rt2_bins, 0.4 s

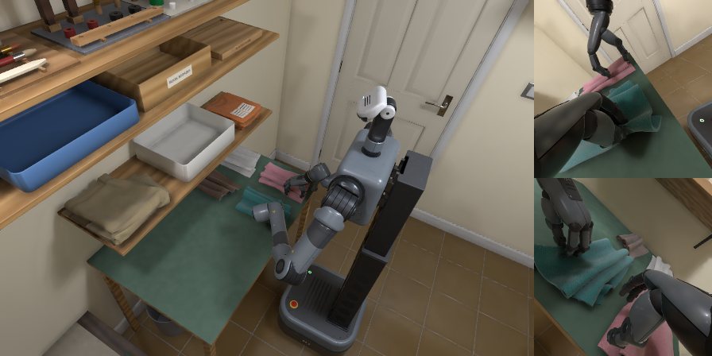R 347 -152 68, 1 -1 -100, 99 16 0, 60, tips 16 8 123, 27 85 125, 6 85 124, -16 85 121. L 383 45 28, 0 -4 -100, -15 99 -4, 0, tips 16 -51 121, 25 -66 125, 6 -69 123, -14 -60 120. Base. Camera -8 998 1365, 29 -64 -71, -88 -47 7

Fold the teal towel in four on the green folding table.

0 128 128 128 128 128 128 95 128 128 128 128 128 128 128 128 128 128 128 128 132 160 137 129 128 127 255 128 128 128 128 128 128 128 128 128 128 128 128 128 128 128
